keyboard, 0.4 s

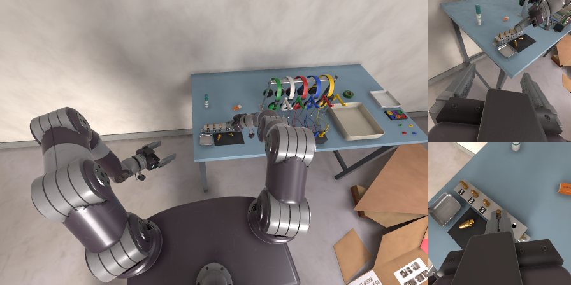R 89 792 632, -57 70 42, 59 0 81, 8. L -226 693 398, 58 45 68, 75 3 -66, 94. Camera 841, 0 84 54, 100 0 0

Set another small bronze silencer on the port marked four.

R> d1 z22
